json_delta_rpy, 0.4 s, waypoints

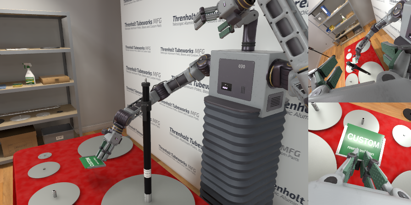R 715 -321 141, 59 1 -81, -2 -100 -3, 15. L 421 106 768, 7 -86 -51, -97 6 -24, 112. Camera 1052 734 736, -51 -81 -27, -84 54 -1

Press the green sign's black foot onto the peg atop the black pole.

{"right": {"position": {"x": -26.2, "y": 39.7, "z": 147.6}, "rotation": {"roll": 1.8, "pitch": -16.0, "yaw": -2.5}, "grip": 0.00}, "left": {"position": {"x": 0.5, "y": 0.2, "z": -0.2}, "rotation": {"roll": 0.0, "pitch": -0.1, "yaw": 0.0}}}
